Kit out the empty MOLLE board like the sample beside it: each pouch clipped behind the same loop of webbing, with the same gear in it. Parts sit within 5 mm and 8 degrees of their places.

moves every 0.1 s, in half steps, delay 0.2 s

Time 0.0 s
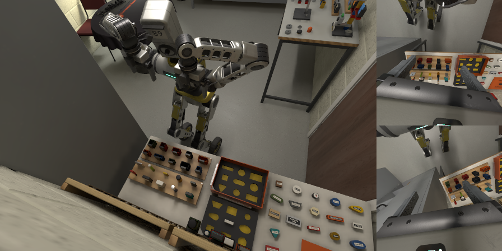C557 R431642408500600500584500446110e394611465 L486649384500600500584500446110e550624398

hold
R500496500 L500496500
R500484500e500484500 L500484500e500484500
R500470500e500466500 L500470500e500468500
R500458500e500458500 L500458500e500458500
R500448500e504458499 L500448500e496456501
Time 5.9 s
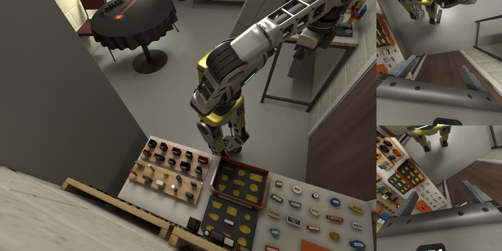C557 R580615369500600500568500573110e514583344 L613622419500600500568500573110e610597485

B519500521
B511500512
R496498499
L498500501 B500500495
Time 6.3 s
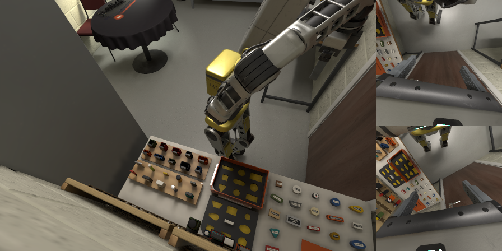C557 R592615367500600500562500579110e531583335 L621622419500600500562500578110e613596484

L498500501 B500500488
B501500482
R503502497 B501500477
B501500470
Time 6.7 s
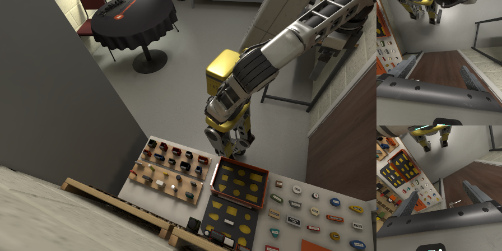C557 R591614366500600500564500577110e531583335 L621622417500600500564500577110e614596483

B502500464
L499500498 B502500458
B502500452
B501500447
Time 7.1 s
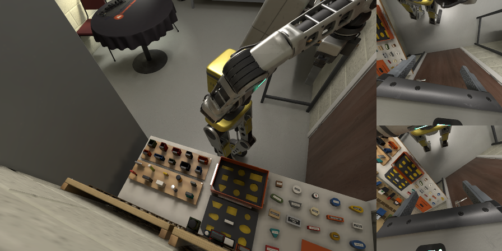C557 R587615360500600500571500571110e524583335 L622622408500600500571500570110e621596475

B501500442
R498500501 B502500438
B503500434
B502500430
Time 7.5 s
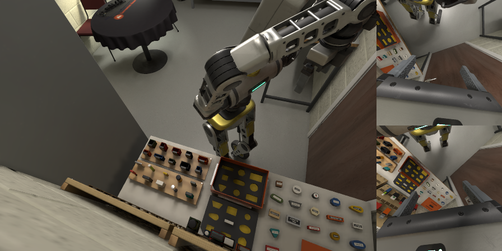C557 R579615352500600500582500557110e513583337 L621622393500600500582500557110e631596460

L499500498 B502499426
B502499423
B502500421
R499500498 B502500420
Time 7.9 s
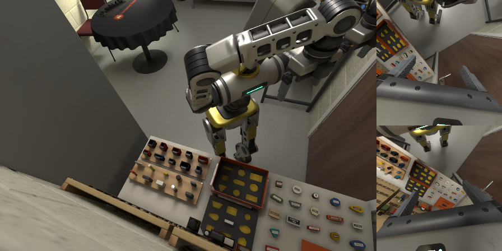C557 R566615343500600500593500538110e499583343 L617622373500600500593500538110e641596437

B503500419
B503500418
B503500417
B502500418
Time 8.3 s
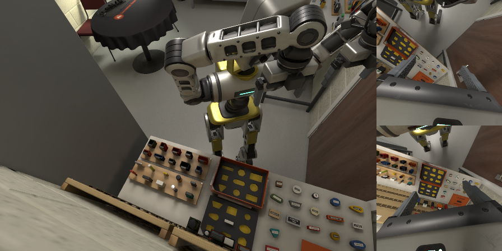C557 R549615337500600500599500514110e485583354 L606622354500600500599500514110e645596410

B502500419
B502500420
B503500422
B503500425
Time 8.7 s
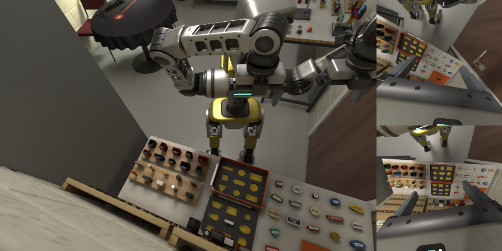C557 R531615335500600500599500488110e473583368 L591622337500600500599500488110e643596381

B502499428
B502499431
B502500435
B502500439
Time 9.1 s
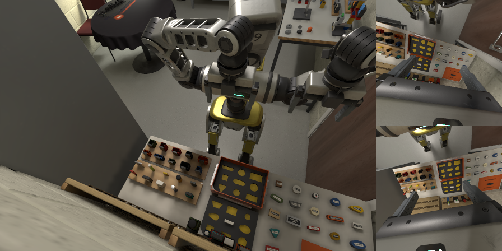C557 R515615338500600500594500466110e466583383 L574622326500600500594500465110e634596356

B501500444
B501500449
L501500502 B501500454
R502500499 B502500460
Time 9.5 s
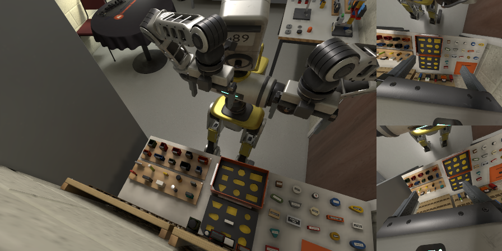C557 R503615342500600500586500449110e463583397 L558622320500600500586500449110e623596338

L502500499 B501500466
B501500473
B501500479
B500500485
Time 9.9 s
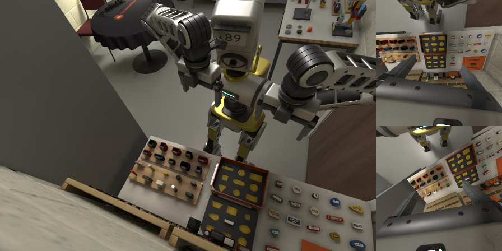C557 R496615346500600500579500439110e463583406 L548622318500600500579500439110e614596327

R501500497 L502500499 B500500491
hold
hold
R500500500
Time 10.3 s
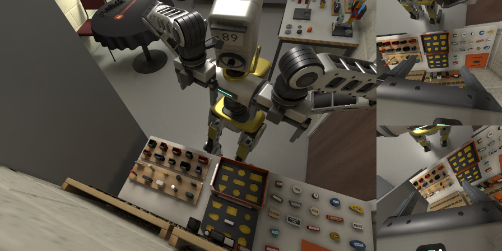C557 R494615348500600500577500436110e463583409 L545622317500600500577500436110e610596323

hold
hold
R491520499496498501460 L501504504494496502500
R478542497495496504460 L503508508488490507500
R464562496491494505460 L502510512481486511500
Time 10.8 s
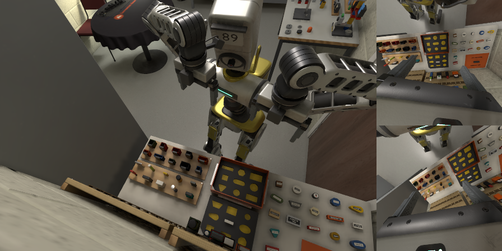C557 R494615348500600499577500436109e463583409 L545622317500600500577500436110e610596323

R457580494488492507480 L505512515477482513500
R456588495488490507500e440526517 L506514517475480513500
R455588493488490507500 L506514517475478513500
R455586493486492509500 L505512515475478513500
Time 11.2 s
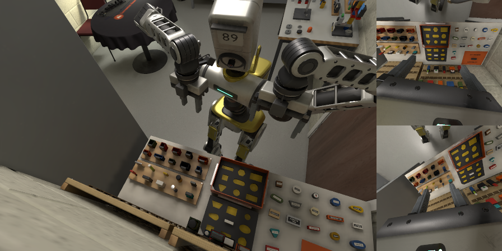C557 R486631347496600492580499440050e455585413 L546624320492598484584498446110e616598327

R456586495486492509500 L506512517475480513500
R456586495488492507500e463522516 L508512516475480513500
R455586493488492507500e469522513 L508512516475480513500
R455586493486490509500e470524511 L505510513481484511500
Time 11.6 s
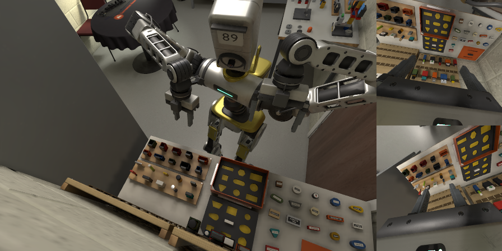C557 R476650345491598481584498446050e443591416 L548627324487592463592498461110e621600334

R456586495486490509500e470526506 L505506509486490507500
R456586495488492507500e472524504
R455586493488492507500 L501502502498498501500
R455584493486492509500
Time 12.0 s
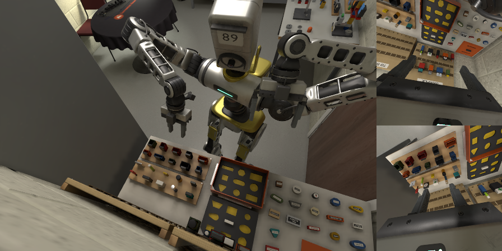C557 R466670344486595471588498453050e436597418 L549629326485585449596500471110e625601340

R456584495486492509500e463544492
R456586495486490507500e445574495
R457584494488490507500e436594500
R464566494489492506500e451586505
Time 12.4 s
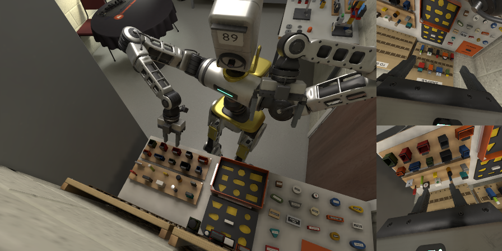C557 R456689342483590461591499459050e429604417 L549629326485585449596500472110e625601341

R475546494492496507500e465566509
R487522498
R496506499498500501500
hold
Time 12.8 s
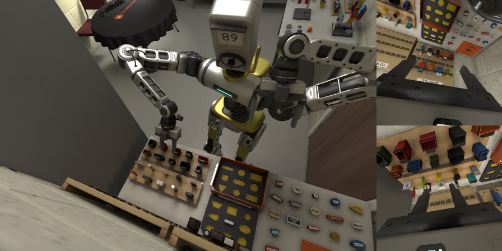C557 R449702342482587454593500463050e418623417 L549629326485585449596500472110e625601341

hold
R481504490501498502482
R459506481e491520512
R437502472e488528519
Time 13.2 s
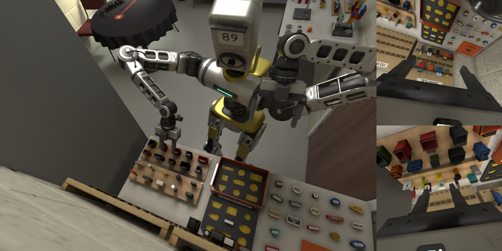C557 R448703341482587453593500464050e418624418 L549629326485585449596500472110e625601341

R421496465
R418496462
R423506464
R442538474e491534493
